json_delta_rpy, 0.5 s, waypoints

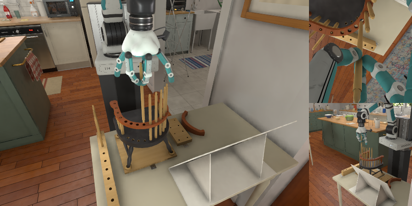R 531 98 421, 0 -3 -100, 95 -31 0, 3, tips 0 -10 145, 88 -28 145, 5 7 146, -6 8 146, -89 -29 145. Base. Camera 996 66 662, -81 12 -58, 15 99 0

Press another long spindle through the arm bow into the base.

{"arm": {"position": {"x": 0.9, "y": 0.4, "z": -12.1}, "rotation": {"roll": -0.1, "pitch": 0.2, "yaw": 0.0}, "grip": 0.01, "thumb": {"thumb_x": 0.0, "thumb_y": 18.3, "thumb_z": -12.1}, "index": {"index_x": 0.1, "index_y": -0.1, "index_z": -0.1}, "middle": {"middle_x": -8.0, "middle_y": -12.0, "middle_z": -9.0}, "ring": {"ring_x": 8.0, "ring_y": -17.0, "ring_z": -12.0}, "little": {"little_x": 0.3, "little_y": 0.1, "little_z": 0.2}}, "base": {"forward": -0.3, "left": -0.2, "turn_left": 0.0}}
